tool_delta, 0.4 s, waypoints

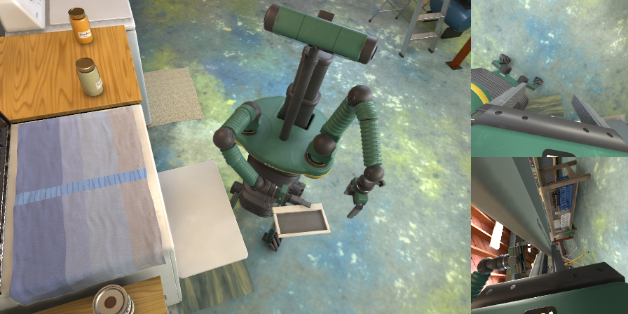R 465 1326 696, 91 0 -42, 0 100 0, 11. L 644 1279 691, 0 100 0, -8 0 -100, 110. Base. Camera 2112, 8 81 58, 100 -10 0

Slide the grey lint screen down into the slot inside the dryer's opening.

R500603500500500500489 L500500603500500500500 B500500500
